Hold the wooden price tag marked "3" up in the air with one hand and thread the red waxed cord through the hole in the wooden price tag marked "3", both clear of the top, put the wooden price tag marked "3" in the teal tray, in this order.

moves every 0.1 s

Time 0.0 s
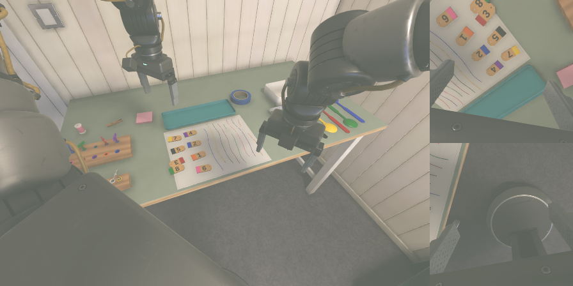C548 R543594321500600500584500446110e570491270 L457581372500600500416500554110e410494334

R500500500500500500460 L500500500500500500460
R499499502502501502460 L489501502500502493460
R497497506505502504460 L471503505501505483460
R494496509507503506460 L462509507503508475460
R492495510508503507460 L465515508505510472460
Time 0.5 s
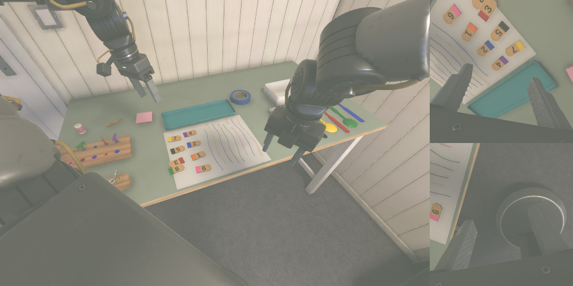C548 R541593323494600507582509444057e574491270 L446583374525597502423519561061e390506329

R494496509508503507460 L478518510506511475472
R498497508507502506500 L493519511507511479500
R499498507506502505500 L502518511508510483500e478560494
R498497508506503506500 L510521513509512483500e488551498
R495495509507503507500 L517524517511514483500
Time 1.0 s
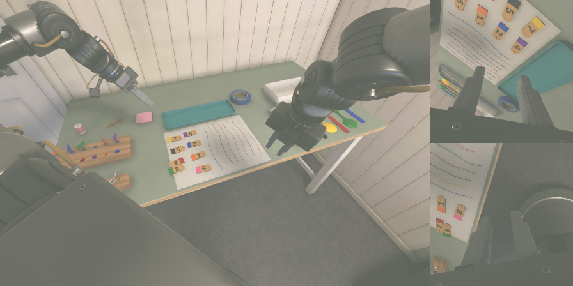C548 R539592327485597518579522442024e581491268 L443592380556583505444533576041e371539323

R495495510508503507500 L528528520512516484500e507551512
R495496510508503508500 L538527521513517486500e519563524
R496496510507503508500 L546525520513519489500e531561530
R496496510507503508500 L548523518513519493500e537544531
R496495509508503508500 L550520515513519496500e539525532
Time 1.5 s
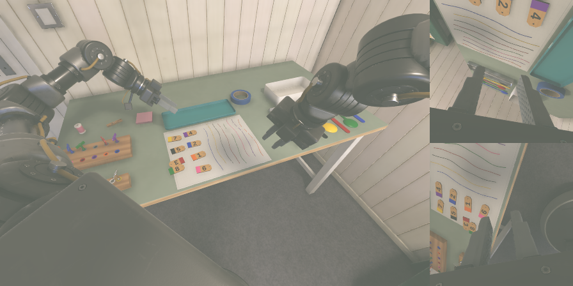C548 R537589333473591532570541442024e589494267 L465607390574567499481522596041e382565334

R495495509508503508500 L552519511514520499500e541514532
R496495509507502508500 L551517510514521502500e544503532
R496495510507502508500 L551518509515523505500e548494532
R496494510507503508500 L547518508515524507500e550486531
R495494509507503508500 L542518505515524509500e550483527
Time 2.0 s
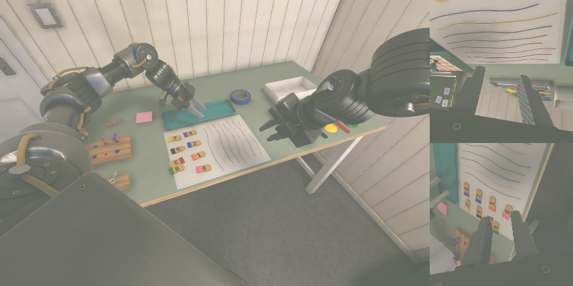C548 R535587337464582544562556445024e597498266 L488615394569572489517500599041e406566351

R495495508508502508500 L536517504515523511500e550479524
R495495509508502509500 L531518503516523513500e549476521
R496494510507502509500 L523517504515523514500e548475516
R496494509507502509500 L518516505514523515500e550475514
R495494509507503508500 L512514506514523516500e549476510
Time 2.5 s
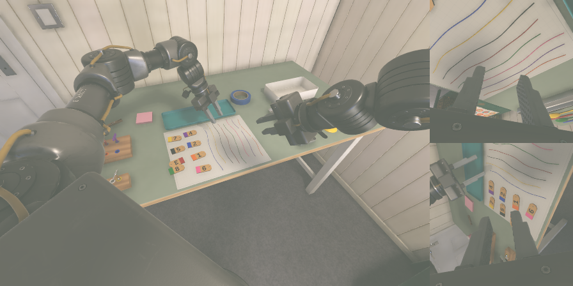C548 R532584342454570555550571451024e604504266 L502624397545588485557485581041e431555361

R496495509507503508500 L508513506514522517500e546477507
R495494509507502509500 L505511507513522518500e548477504
R496494509507501509500 L503510508512522518500e549478500
R496494509507502509500 L502507509512523518500
R496494508506502509500 L500506508511522518500
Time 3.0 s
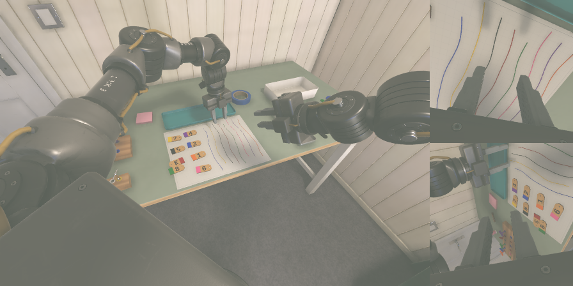C548 R530581347447554565535584459024e609512267 L505630401509600496589494545041e455544362

R497496505504501506500 L499503506507515513500
R499497503
R499499501501500501500 L499500500501501502500
hold
hold
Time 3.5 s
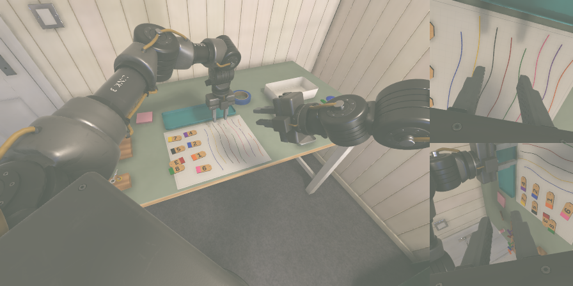C548 R529580349445550567531587461024e612516267 L505630402500600500593500536041e464543361

hold
R500500499
L501501499
hold
hold
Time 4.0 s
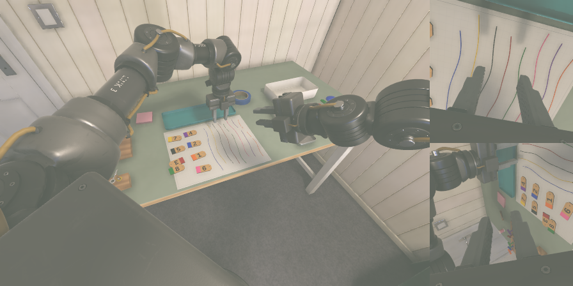C548 R529580348445550567531587461024e612516267 L505631402500600500593500536041e464543361

hold
L504508495500500500472
L508516491
L510521488500501500500
L510521488
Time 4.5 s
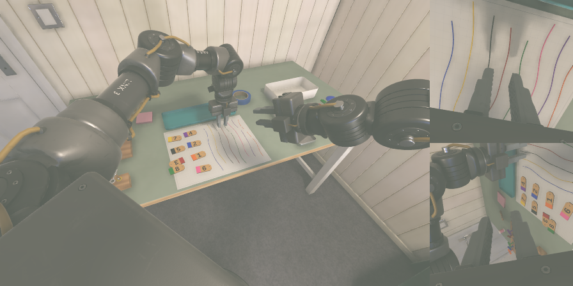C548 R529580348445550567531587461024e612516267 L508637399500600500594500535014e464546361

L508520490
L506518492
L503515496
L501513498
L500508500
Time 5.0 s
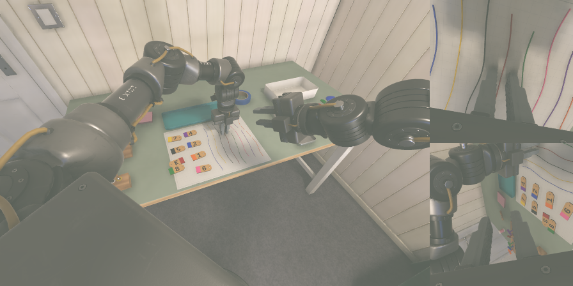C548 R529580348445550567531587461024e612516268 L510645396500600500594500535013e466552361

hold
hold
hold
L500502500500500500488
hold
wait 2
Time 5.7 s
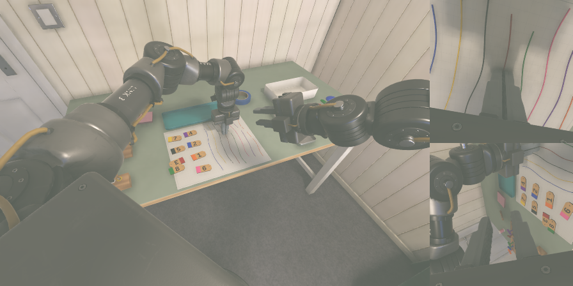C548 R529580348445550567531587461024e612516268 L510645396500600500594500535000e466552361

hold
hold
R499501502
R497503504 L500501500
R495504506 L500493500
R496504505 L500480499
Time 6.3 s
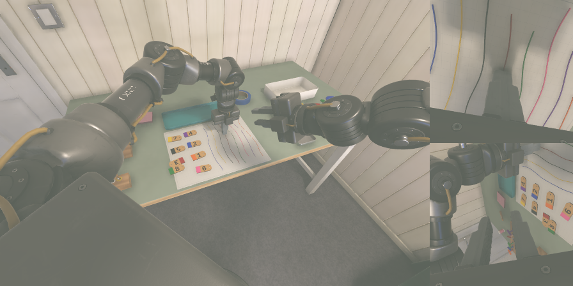C548 R528581350445550567531587461024e610517269 L510644396500600500594500535000e466552361

R497502504 L501470495498495499500
R498501502 L504470489495486496500
R498501502 L506475483491478495500e487484502
R498503503 L507478481489474494500e486484501
R497503503 L507479479488473495500e485487501
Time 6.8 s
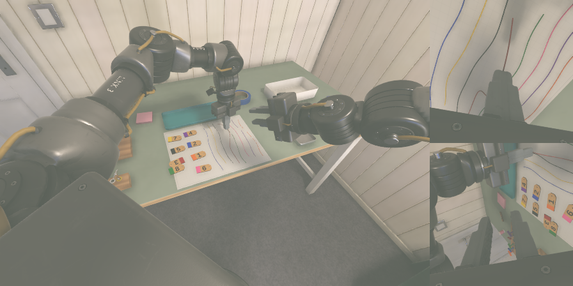C548 R527582351445550567531587461024e609518270 L512631390507599491581499558000e460543362

R498502502 L508479479487473496500e483492502
R498501502 L507479478486474497500e485492501
R498502502 L507479478485474497500e486493500
R498502503 L508479478484474498500
R497502503 L508479479484474499500e486497500
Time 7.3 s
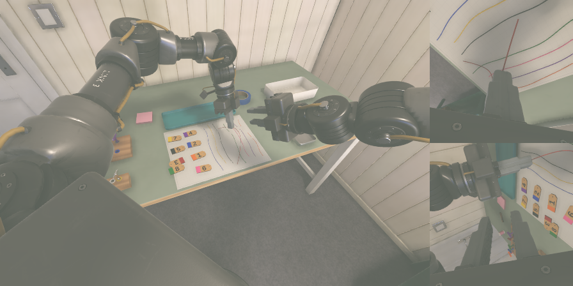C548 R526583353445550567531587461024e608519272 L516620380521594474546513588000e452540362

R497502503 L507479480484475500500e486498500
R498502502 L507478480483475501500e486500500
R498501502 L507477481481476502500e489499500
R498502502 L507477483481477503500e489497500
R498502503 L507475486481478503500
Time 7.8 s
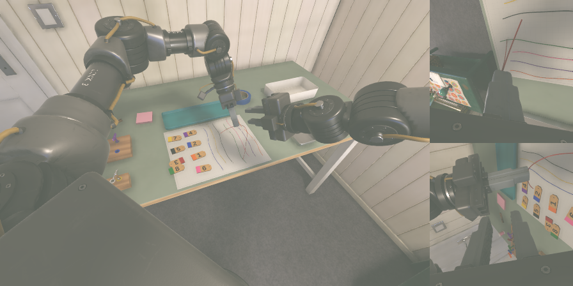C548 R524584354445550567531587461024e607520273 L519610371532586461510538592000e446539362

R498502502 L507474487480478504500
R498502502 L506472490479478505500e492499500
R498502503 L506471493479479506500e496495499
R498502503 L506470494478480506500e497497499
R498502502 L507470494478481507500e497498500
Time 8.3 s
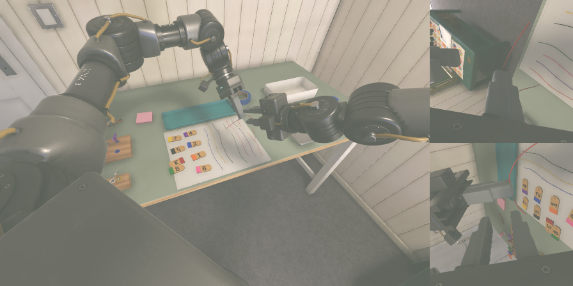C548 R523585356445550567531587461024e605521274 L523595365545571446471569566000e442538362

R498501502 L505477496482485506500e497499500
L502488498e498499500
L500497499
hold
hold
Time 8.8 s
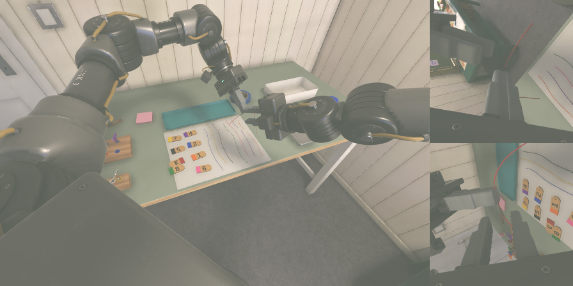C548 R523586356445550567531587461024e605521275 L524589364549565441459576550000e442538362

L500500500499500500500
hold
L500500500500500500500
hold
hold
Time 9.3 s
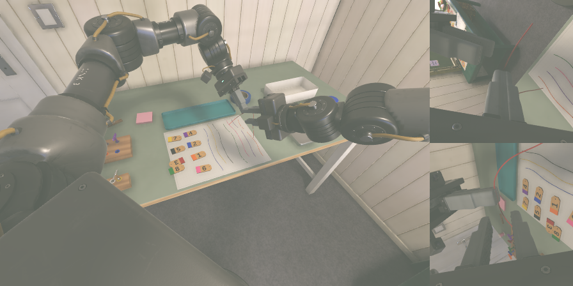C548 R523586356445550567531587461024e605521275 L524589364549564441459577550000e442538362

hold
hold
hold
hold
hold
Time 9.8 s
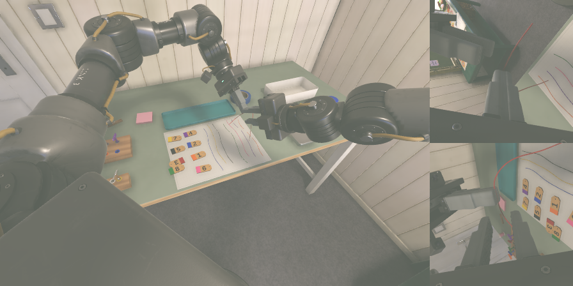C548 R523586356445550567531587461024e605521275 L524589364549564441459577550000e442538362

hold
hold
hold
hold
hold
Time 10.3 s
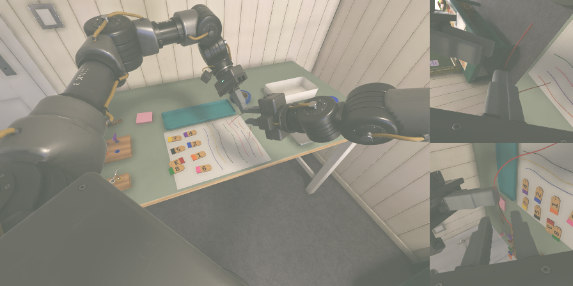C548 R523586356445550567531587461024e605521275 L524589364549564441459577550000e442538362

hold
hold
hold
hold
hold
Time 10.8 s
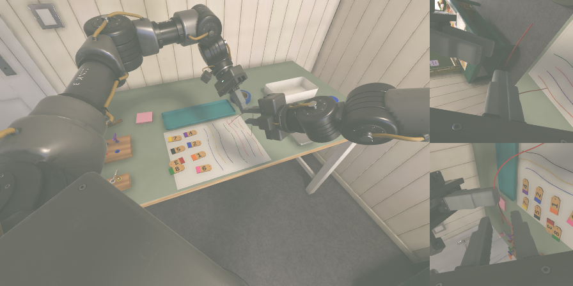C548 R523586356445550567531587461024e605521275 L524589364549564441459577550000e442538362

hold
hold
hold
hold
R496504505505502494500
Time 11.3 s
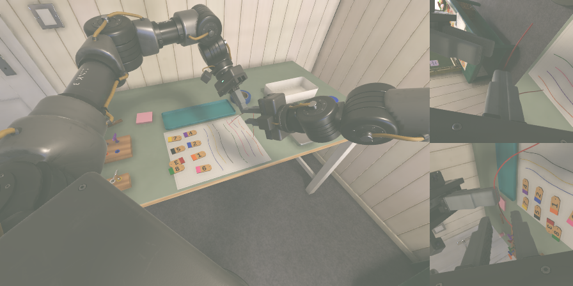C548 R523586356445550567531587461024e605521275 L524589364549564441459577550000e442538362

R493508511510504489500
R490510514510504489500
R491509514507504492500
R495505509504502496500
hold
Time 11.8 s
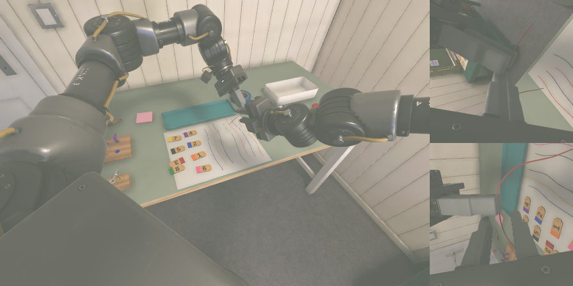C548 R519590361455548576542586470024e596522280 L524589364549564441459577550000e442538362

R501500500
hold
hold
hold
R500499500
